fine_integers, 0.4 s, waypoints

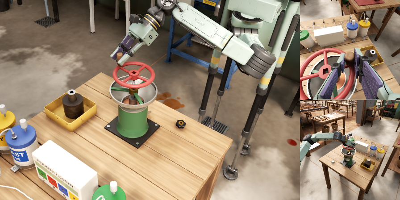R 791 -233 305, 75 -23 -62, -29 -96 1, 19. Base. Camera 1479 342 902, -63 -41 -66, -58 81 6
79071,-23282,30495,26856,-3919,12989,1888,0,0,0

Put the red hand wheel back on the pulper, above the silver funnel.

78929,-23313,30079,26911,-4001,13100,95,3,3,2
